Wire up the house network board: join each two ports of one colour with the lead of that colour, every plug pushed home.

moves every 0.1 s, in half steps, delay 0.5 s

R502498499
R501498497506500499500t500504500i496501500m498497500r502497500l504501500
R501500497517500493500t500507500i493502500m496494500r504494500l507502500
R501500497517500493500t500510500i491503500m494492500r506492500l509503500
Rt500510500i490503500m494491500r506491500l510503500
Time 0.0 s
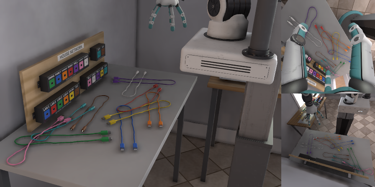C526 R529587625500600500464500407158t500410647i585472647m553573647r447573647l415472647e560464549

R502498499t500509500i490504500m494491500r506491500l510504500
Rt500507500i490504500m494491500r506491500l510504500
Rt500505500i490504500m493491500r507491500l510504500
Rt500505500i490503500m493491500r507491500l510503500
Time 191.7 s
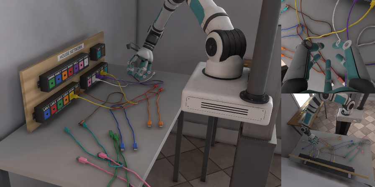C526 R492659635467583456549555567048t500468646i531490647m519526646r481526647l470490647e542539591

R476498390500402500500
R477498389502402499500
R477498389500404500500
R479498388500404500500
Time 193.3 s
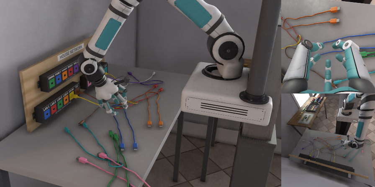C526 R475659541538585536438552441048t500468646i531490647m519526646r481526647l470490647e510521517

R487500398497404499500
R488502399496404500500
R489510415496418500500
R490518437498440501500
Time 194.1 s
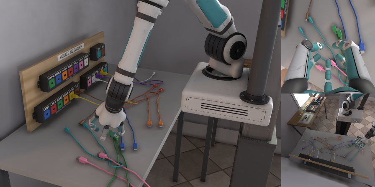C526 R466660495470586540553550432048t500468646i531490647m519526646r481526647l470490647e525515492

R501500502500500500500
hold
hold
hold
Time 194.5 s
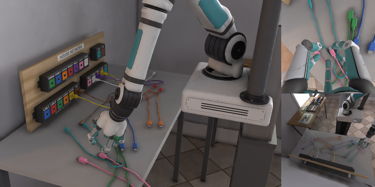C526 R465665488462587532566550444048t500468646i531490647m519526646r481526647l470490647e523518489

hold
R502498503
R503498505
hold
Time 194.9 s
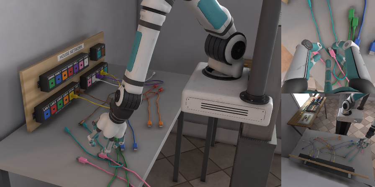C526 R464666488462587532567550445048t500468646i531490647m519526646r481526647l470490647e523518489

hold
R490510508500506500500i499500500r501499500l501501500
R481522515500512500500r501498499
R481528515t500504499i494502498m497496499r504494498l506502498
R490526510t500501500i499501500m500499500r501499500l501500500
R495522507t500501499i498501499m499499499r501498499l502501499
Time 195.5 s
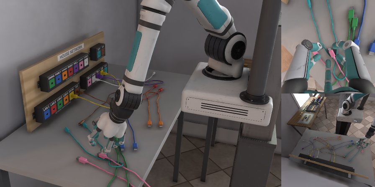C526 R465666488462587532566550444048t500468646i531490647m519526646r481526647l470490647e523518490

R497520506t500506498i492503497m495494497r505494497l508503497
R498514505t500500501i501500501m500500501r499501501l499500501
R500510504r498502501l498499501
Rr496505502
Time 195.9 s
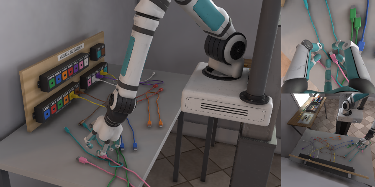C526 R461672491464587534564550441043t500470646i528491646m518524646r484523646l473491646e517523489

Rt500499500m501501501r498503501
hold
hold
R505500497t500502500i498500500m499498500r501500500l501500500
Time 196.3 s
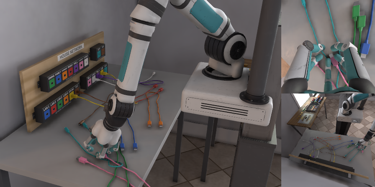C526 R460676492464587534564550441040t500471646i526492646m517523646r484522646l474492646e515526489

R507500496t500505500i495501500m497496500r503497500l504501500
R507500496m497496500
Rt500505500i495502500m496496500r503497501l504502500
R504498500t500505500i495502500m496496500r503497500l504502500
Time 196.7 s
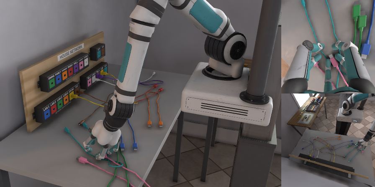C526 R460676492464587534564550441043t500470646i529491647m518524647r483524646l472491646e514526489

Rt500505500i495502500m499500500r500501500l504502500
R503490501t500501500i498500499m499499499r501499499l502501500
R502482503500502500500t500505498i491503496m493492496r507492496l508502497
R506474506500506500500t500511494i483505490m487483490r513484491l517505491
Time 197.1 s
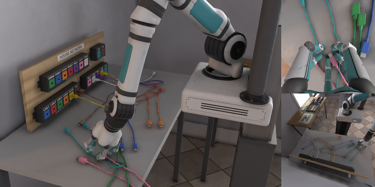C526 R461676491464587534563550441034t500475646i524492647m515520647r485520646l475492646e515526488

R511470508500514500500t500518489i475508484m482477483r518477484l525508484
R521474513500528500500t500515491m482480483r518481484
R532482521500540500500t500492505i511497507m501507503r500506504l490497507
R536498523500544500500i514495509m501509504r502510505l487496509
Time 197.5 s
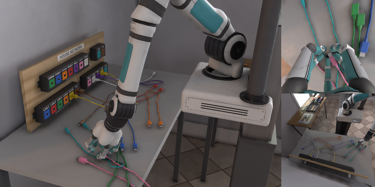C526 R461674491464587535563550441029t500479646i519494646m514518647r485519646l479494646e516525488

R533512523500542500500t500491505i514496508m501509504r502511505l487496508
R524522519500532500500i507498503m499507502r502508502l494498503
R516526512500520500500m496505501r503505500
R507520505500510500500m495504500
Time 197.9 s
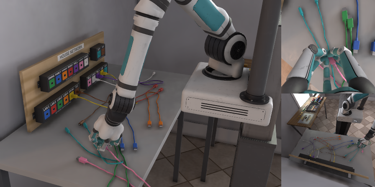C526 R465669494471587541551550430013t500489642i506498639m513509644r486509644l493498639e519521489

R504514503m495502499r504501499
R503506501m495500499r504499499
Rm494498498r505498498
Rm494498498r505497498
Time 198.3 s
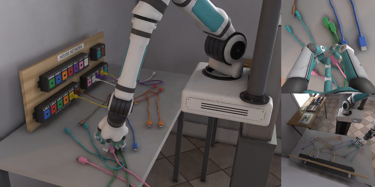C526 R470674498482587546532550420030t500480647i519494647m515519648r486520649l481494647e516525488

Rm494497498
Rr506496498
Rm493497497r507496497
Rm493497497r507496497
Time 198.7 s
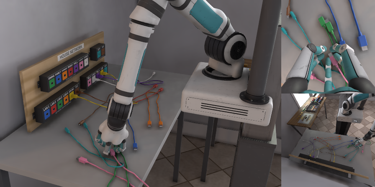C526 R471676498482587547531550419030t500480647i519494647m514520648r486520648l481494647e515526488

R501498502t500497500i503499500m495500497r505499497l497499500
Rt500493500i506498500m497503497r503503497l494498500
R502498503t500491500i509497500m500507498r501507497l491497500
R502498503m500508498r500508498
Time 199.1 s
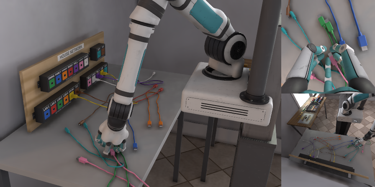C526 R471676498482587547531550419028t500480647i519494647m514518648r486518648l481494647e515526488

R501496502m501507499
R501494502i502499500r500504499
R501490502m501503500r499503500
R503484501r499501500
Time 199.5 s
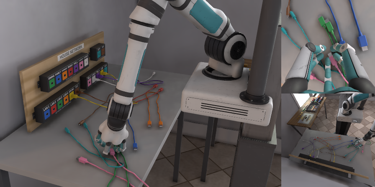C526 R471676498482587547531550419035t500474647i524493646m514520646r485520646l476492647e514526488

R503472501m501500501r499500501
R503456501m501497502r498498502
R501452506
R499458514m501497501r499498501
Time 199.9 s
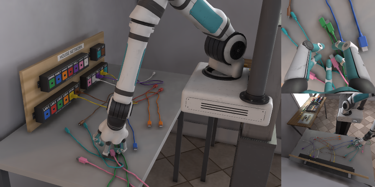C526 R471675499482587547531550419045t500470647i528491647m516527645r485526645l472491647e515526488

R495470516
R499484510
hold
hold
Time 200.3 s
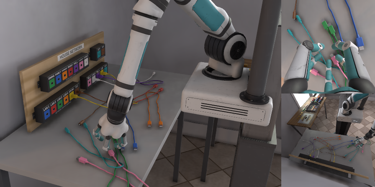C526 R471667499482587547531550419045t500470647i528491647m517526647r482526646l472491647e519520491

R489482517501500502500t500501500i499500500m499498500r500499500l502501500
R475470537503498501500t500505500i495501500m497496500r503496500l506502500
R460476559504496503500m497496500
R448492575505496502500t500505500i495502500m497496500r503496500
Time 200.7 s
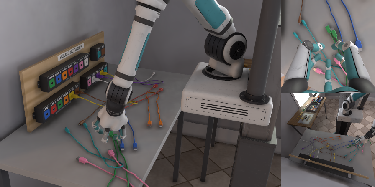C526 R470663501482587547531550419044t500470647i528491647m518524647r482525647l472491647e521517493

R441500583505496502500t500501500i499501500m498498499r501499500l503501499
R441506583506496503500t500506497i491503496m494492495r505492496l510503495
R444510584506494503500t500501500i499500500m499499500r501499500l501500500
R446514580506494503500t500503499i495501498m497496498r503496498l504501498
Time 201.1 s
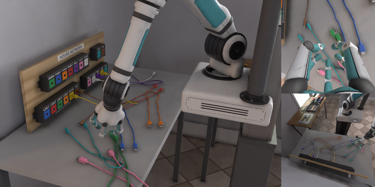C526 R464659508481586548532551420038t500474647i525492647m516522647r484522647l475492647e521516498

R458522560505496504500t500508497i489503495m494491495r506491495l510503495
R473530538t500499501i502500501m501502501r499501501l497499501
R489528517
R498520505
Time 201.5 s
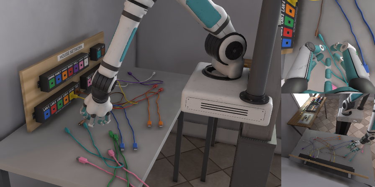C526 R451661526479584551534555424026t500478645i520494645m512516644r487517645l482494645e514519507

R503510501
hold
hold
hold
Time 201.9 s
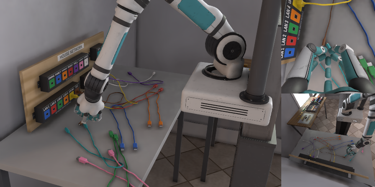C526 R444666536477582552534557425023t500479646i518494645m511515645r488516645l482494645e507525511

hold
R497516506
R492532511500502500500
R491536512
R497530511
R500518509501500502500
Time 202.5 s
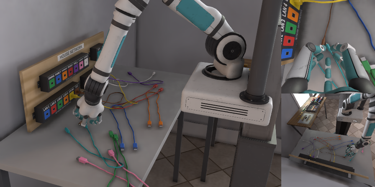C526 R444668536476582552534557425030t500477647i522493646m513519646r486518646l478493646e507526511

R500508504
R501504502
hold
hold
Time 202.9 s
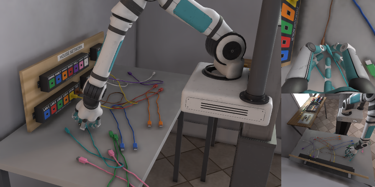C526 R442675538477582552534557425030t500477647i522493646m513519646r486518646l478493646e502532512

R504500500t500504500i497500500m499498501r501499501l503501500
R505502497t500505500i496501501m498497501r502497501l504501501
R504504495t500505500i496501500m498497501r503498501l504501500
R506504494t500505500i495502500m497497500r504497500l505502500
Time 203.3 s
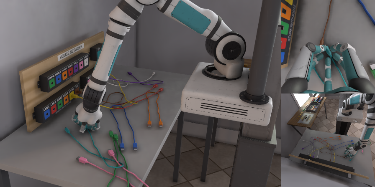C526 R442677538477582553533558425029t500477647i522493646m513518646r487518646l478493646e501534512

R508502493t500503500m498499500
R515500490t500510495i486505492m491490493r509491493l514505492
R528498480t500520487i472509480m483479481r517479481l528509480
R538498470t500525483i467510473m479473474r520474474l533510473
R527498478t500516490i478507484m485481483r515481483l522507484
